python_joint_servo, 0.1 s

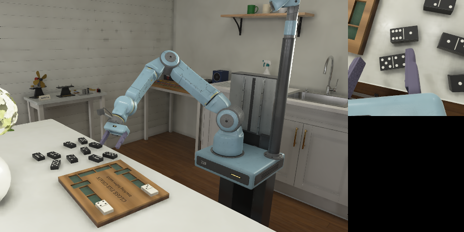R joints 72 50 56 107 20 7 100, 613 -238 58, 75 23 -62, 29 -96 0, 68. Torso joints 517. Base. Camera 1201 719 488, -69 -67 -27, -70 72 3
arm.servo_j([1.249, 0.876, 0.975, 1.865, 0.342, 0.117, 1.744])
arm.gripper.move(0.068)
torso.move(0.517)
base.move(0.000, 0.000, 0.000)

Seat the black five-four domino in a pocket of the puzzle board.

arm.servo_j([1.256, 0.926, 0.988, 1.880, 0.342, 0.065, 1.729])
